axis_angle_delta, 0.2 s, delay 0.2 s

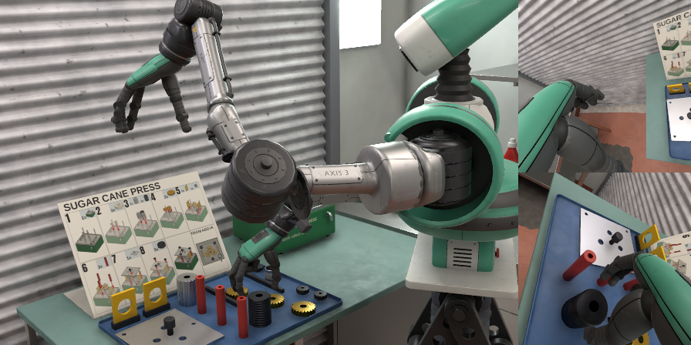R 419 -51 96, 1 -1 -100, 81 59 0, 67, tips 15 6 124, 24 88 125, 6 88 125, -10 40 66, -21 39 60. L 504 208 526, 0 0 -100, -100 0 0, 96, tips 15 12 123, 21 -106 124, 4 -106 125, -13 -107 122, -28 -104 102. Base. Camera -48 1209 739, 33 -91 -26, -94 -33 -4

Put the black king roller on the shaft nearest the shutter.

right position: 0.0 -0.2 -0.8; rotation: 0.98 0.13 -0.12 0.6; gripper: 6.7; thumb: 0.0 0.0 0.0; index: 0.0 -0.1 0.0; middle: 0.0 -0.1 0.0; ring: 0.0 0.0 -0.1; little: 0.0 0.0 0.0
left position: 0.0 0.0 0.0
base: 0.0 0.0 0.0
